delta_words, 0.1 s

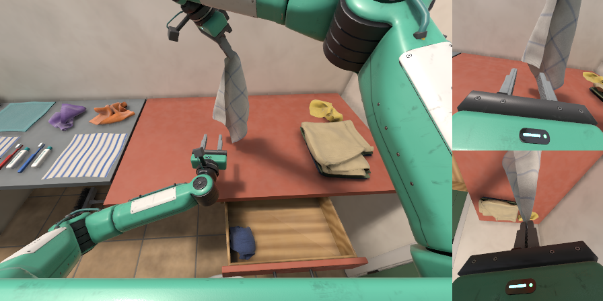R 10 211 581, 50 82 28, -49 1 87, 2. L -47 457 465, 6 -1 100, 100 -1 -6, 43. Base. Head 0 48. Camera 1444, 0 75 67, 100 0 0

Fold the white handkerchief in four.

R left 7 down 1 away 1 cw 2 open 3 L right 8 away 3 ccw 6 B500500500 E500500
